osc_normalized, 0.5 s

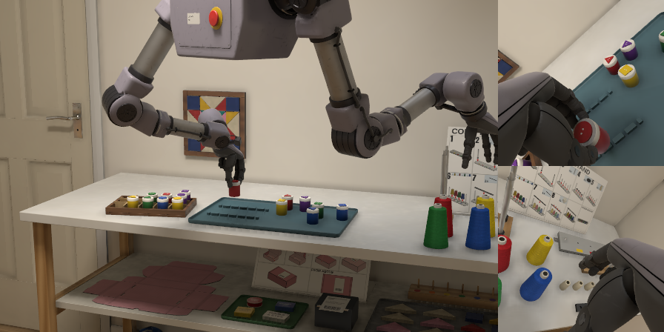R 575 -267 262, 0 0 -100, 100 0 0, 96, tips 15 -12 123, 26 105 124, 5 106 125, -16 106 122, -40 102 103. L 303 421 123, 0 0 -100, -90 -43 0, 30, tips 15 -23 125, 22 -69 125, 5 -68 125, -12 -43 56, -28 -40 51. Base. Camera -960 -1298 610, 60 78 -20, 79 -61 0

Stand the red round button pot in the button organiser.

[0.000, 0.000, 0.000, 0.000, 0.000, 0.000, -1.00, 0.000, 0.000, 0.000, 0.000, 0.000, 0.000, 0.000, 0.000, 0.000, 0.000, 0.000, 0.000, 0.000, 0.000, 0.000, -0.438, 0.549, -0.002, -0.007, -0.003, 0.557, 0.67, 0.000, 0.000, 0.000, 0.000, 0.000, 0.000, 0.000, 0.000, 0.000, 0.000, 0.000, 0.000, 0.000, 0.000, 0.000, 0.000, 0.000, 0.000]
